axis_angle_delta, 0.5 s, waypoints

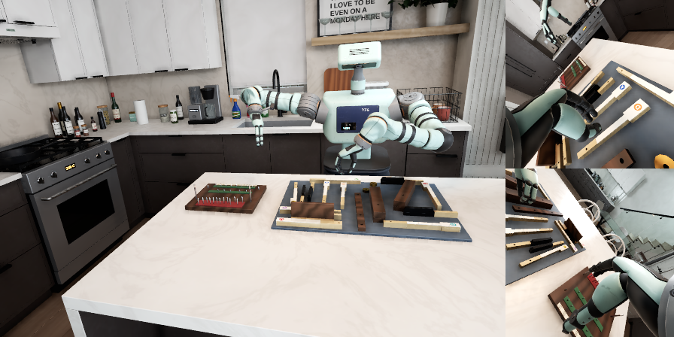R 408 -394 1119, 0 0 -100, 97 25 0, 81, tips 13 -10 103, 20 89 104, 5 90 105. L 481 -44 1017, -1 0 -100, -7 100 0, 10, tips 13 -30 103, 19 -53 105, 5 -53 104. Base. Camera 1670 -35 1450, -90 -29 -33, -28 96 -8

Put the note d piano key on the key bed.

right position: -0.1 0.0 0.1; rotation: 0.27 0.15 -0.95 0.2; thumb: 0.0 0.0 -0.1; index: 0.0 0.0 0.0; middle: 0.0 0.0 0.0
left position: 0.3 -1.2 -4.8; rotation: -0.01 -0.09 -1.00 4.3; gripper: 1.9; thumb: -0.1 0.6 0.1; index: 0.0 -0.2 0.0; middle: 0.0 -0.2 0.0
base: 0.0 0.0 0.0
